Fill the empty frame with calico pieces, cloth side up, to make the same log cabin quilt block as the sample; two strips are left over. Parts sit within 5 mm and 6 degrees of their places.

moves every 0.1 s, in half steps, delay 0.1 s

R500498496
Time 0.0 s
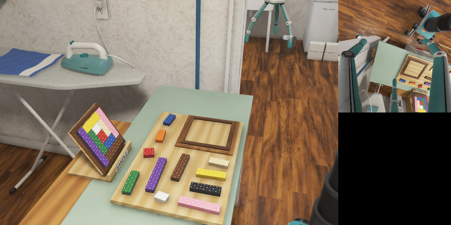C532 R598617558500600500454500411175t500404700i583548700m417548700e686534571

B500504505
B501515518
B502530534
B502544549
B502553559
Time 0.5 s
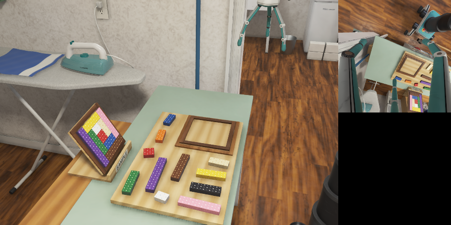C532 R587617549500600499461499408175t500404700i583548700m417548700e674533568

B502557565
B502556565
B502550559
B502540549
B502527534
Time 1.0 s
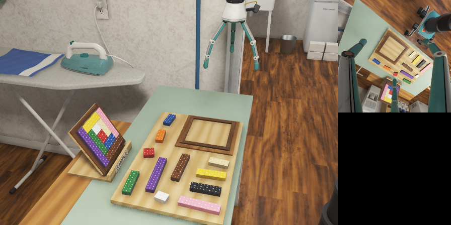C532 R546616499501600501485501401175t500404700i583548700m417548700e625533541

B501512517
hold
hold
hold
hold
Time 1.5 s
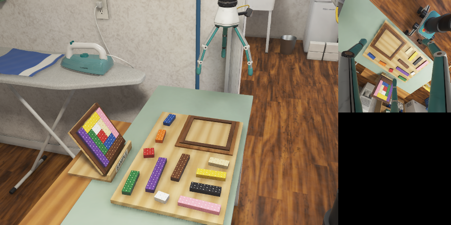C532 R543617498500600499487499401175t500404700i583548700m417548700e621536539

hold
hold
hold
hold
hold
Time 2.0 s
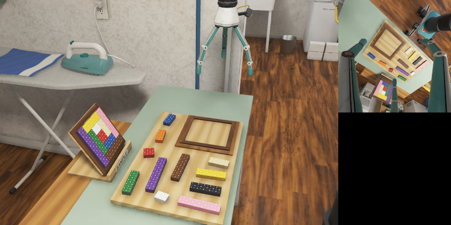C532 R543617496500600500487500401175t500404700i583548700m417548700e620534538

hold
hold
hold
R502498498
R501500504
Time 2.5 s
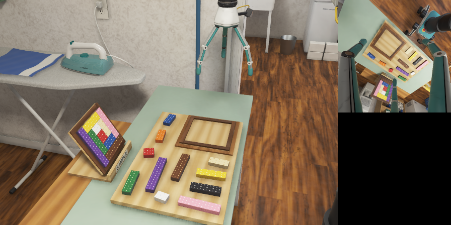C532 R543617496500600500487500401175t500404700i583548700m417548700e620534538

R502506516500502502500
R500512530500502504500e527540513
R501520540498504504500e532550516
R500528548498502504500e532560516
R499540552498502504500e534578518
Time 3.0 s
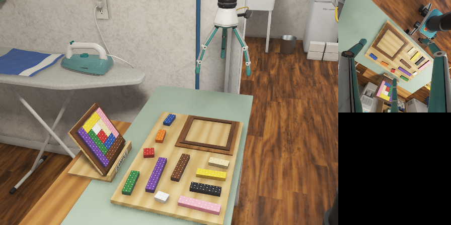C532 R543620504498600498486498401175t500404700i583548700m417548700e625542541

R499552552497500506500e532592516
R496564548496498503500e526604515
R491576537496494503500e511616509
R483586522494490501500
R473594505494486501500e484624500
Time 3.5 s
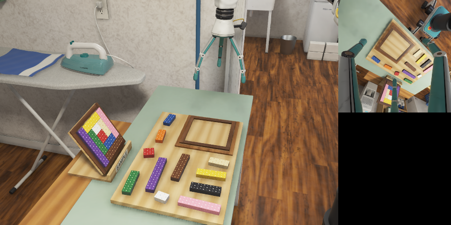C532 R542634514495600494488494401175t500404700i583548700m417548700e630559543

R463596487496482500500e463616491
R453594470498476500500e447602485
R445590453500470500500e434598480
R439584442500468500500e425588474
R434572431502466500500e417572471
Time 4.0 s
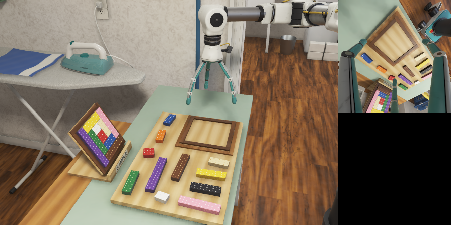C532 R532656509498599490505490401175t500404700i583548700m417548700e621587541

R433560427506464501500e409560466
R433546425508464501500e410548464
R436536430510464501500e414536465
R442524434510468501500e422524466
R451516443510472501500e433516469
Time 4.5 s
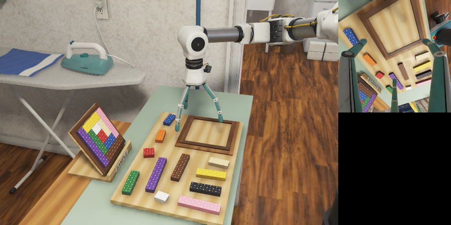C532 R517668493501600494533494406175t500404700i583548700m417548700e600601533

R459508455510478503500e447508475
R470504466508482503500e462502483
R483500478506488503500
R492498487
R499498496
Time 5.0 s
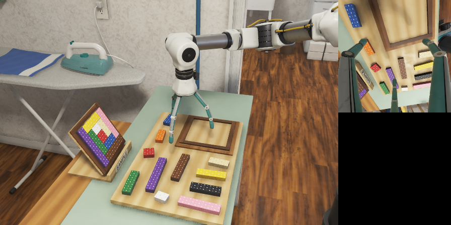C532 R509670485500600500547500412175t500404700i583548700m417548700e587603527

hold
R502498498
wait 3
R502496496
R503494494
hold
hold
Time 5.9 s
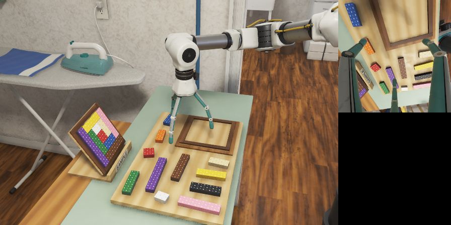C532 R509670485500600500547500412175t500404700i583548700m417548700e587603527

hold
R500498496t500503500i497499500m503499500
R497498496500496500500t500509500i492496500m508496500
R485498492500492500500t500512500i490494500m510494500
R475496489500486500500t500511500i491494500m509494500
R466498486500482500500t500511500i491494500m509494500
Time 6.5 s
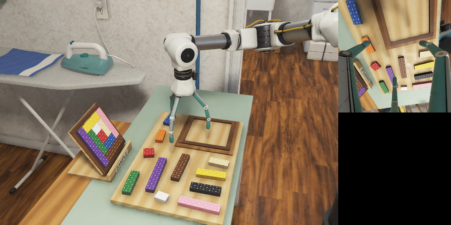C532 R507670484500600500549500413157t500415700i573543700m427543700e586603527

R462498485500478500500t500511500i491495500m509495500
R458496485500476500500t500511500i490495500m510495500
R456496484500476500500t500511500i490495500m510495500
R456496482502478500500t500511500i490494500m510494500
R456498482502478502500t500511500i491494500m509494500
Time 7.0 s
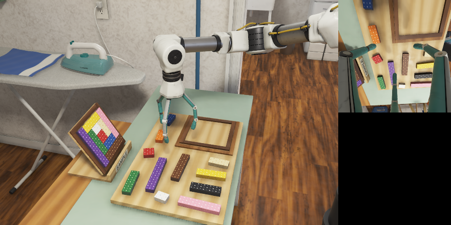C532 R497670481501600500565499424117t500436700i556533700m444533700e576604520

R456500482500476502500t500511500i490494500m510494500
R458506483500476502500t500511500i490494500m510494500
R458514483500476500500t500511500i490494500m510494500
R458522483500478500500t500512500i490494500m510494500
R456530482500478502500t500512500i490494500m510494500
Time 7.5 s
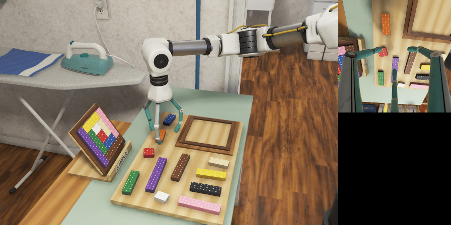C532 R486673477501600499578499437080t500455700i541523700m459523700e567604514

R456536484502478502500t500511500i489494500m511494500
R458538485502476502500t500510498i487493498m513493498
R460538483500478502500t500502500i499499500m501499500
R469536486500482502500t500504499i495497499m505497499
R479532489500488502500t500499501i502501501m498501501
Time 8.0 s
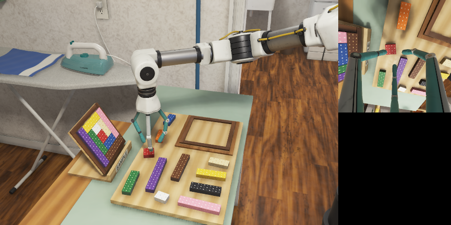C532 R477681474501600499587499450055t500466699i529517699m471517699e561605507

R489522495
R494514497
R500506498502498500500t500499500
hold
hold
